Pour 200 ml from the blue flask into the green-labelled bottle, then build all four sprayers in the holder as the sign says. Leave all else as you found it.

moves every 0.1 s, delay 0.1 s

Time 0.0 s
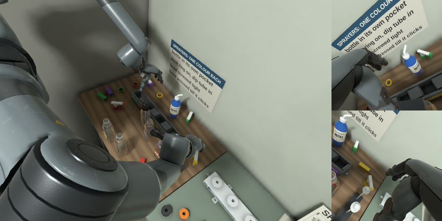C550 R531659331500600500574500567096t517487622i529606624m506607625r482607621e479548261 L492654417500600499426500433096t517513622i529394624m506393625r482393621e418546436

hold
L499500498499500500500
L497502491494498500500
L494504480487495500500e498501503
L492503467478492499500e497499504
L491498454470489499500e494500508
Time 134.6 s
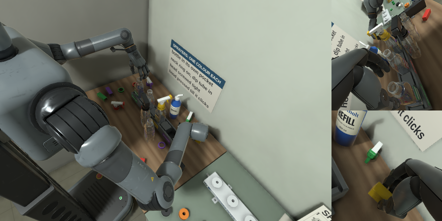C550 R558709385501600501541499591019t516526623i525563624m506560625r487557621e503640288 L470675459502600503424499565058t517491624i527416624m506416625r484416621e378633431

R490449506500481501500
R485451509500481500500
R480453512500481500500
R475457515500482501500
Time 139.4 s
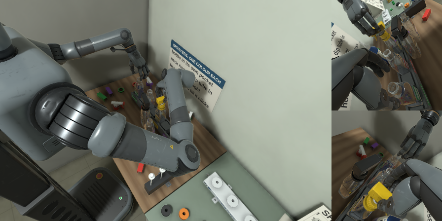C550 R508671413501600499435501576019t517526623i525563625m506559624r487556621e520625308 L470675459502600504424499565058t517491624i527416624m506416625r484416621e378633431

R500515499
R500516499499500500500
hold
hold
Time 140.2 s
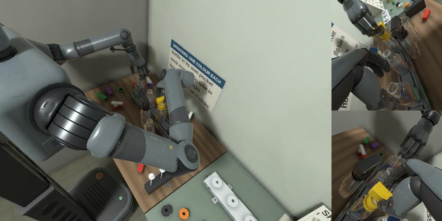C550 R508671413501600499435501576019t517525623i525562624m506559624r487556621e520625308 L470675459502600504424499565058t517491624i527416624m506416625r484416621e378633431

R500499500t501511498i500494499m500497499r500499500
R500500500t500499500i500501500m500500499r500501500
Rt500499500m500501500
Rt500499500i500502500m500502500r500502499
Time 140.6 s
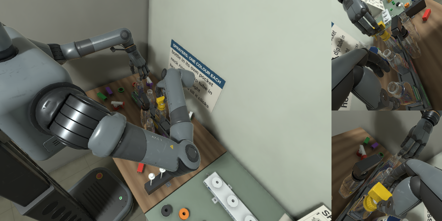C550 R508671413501600499435501576022t516523624i525564625m506560624r487557621e520625308 L470675459502600504424499565058t517491624i527416624m506416625r484416621e378633431

Rt500499500i500502500m500502500r500503500
R500500500t500496500i501506500m500507500r499507500
Ri501507500m500509500r499510500
Rt500499500i500505500r499510500
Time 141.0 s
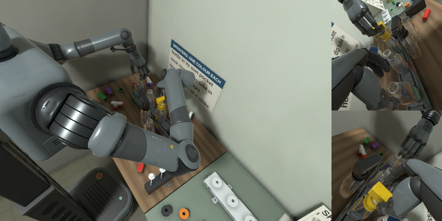C550 R508671413501600499435501576030t516521624i525568625m506565624r486562621e520625308 L470675459502600504424499565058t517491624i527416624m506416625r484416621e378633431

Rt500502500r499507500
hold
Rr500502500
Rt500501500
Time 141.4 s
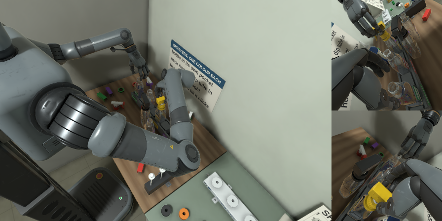C550 R508671413501600499435501576033t516521624i526571625m506571624r485571621e520625308 L470675459502600504424499565058t517491624i527416624m506416625r484416621e378633431

hold
hold
R500491500 L498495501500496500500
R500482500t500499500i500502500m500502500r500502500 L494491503500491500500
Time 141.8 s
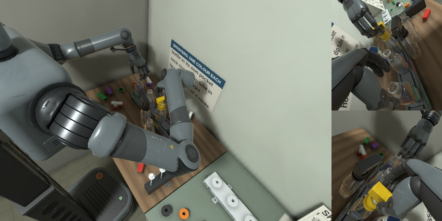C550 R508671413501600499435501576033t516522624i526571625m506571624r485571621e520625308 L470675459502600503424499565058t517491624i527416624m506416625r484416621e378633431

R500479501 L488490506500486500500
R499482502i500501500m500502500 L482492509499482500500
R499489502 L479493511499480499500
R500496501 L478496511499480500500
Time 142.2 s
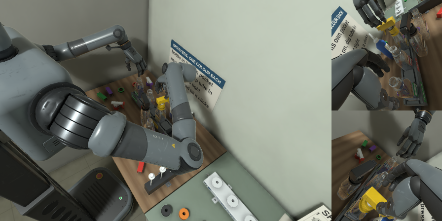C550 R508663414501600499435501576035t516521624i526573625m506573624r485573621e522623309 L465671462501600503411499546058t517491624i527416624m506416625r484416621e371635430

L479498511499481500500
L479500512500481500500
L479501511500481500500
L479503511500481500500
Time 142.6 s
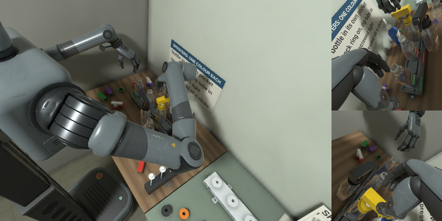C550 R508662414501600499435501576035t516521624i526573625m506573624r485573621e522622309 L455670467501600503402500518058t517491624i527416624m506416625r484416621e361637426

L480507511500480500500
L481512510499480499500
L484515509500481499500
L486518507500481500500
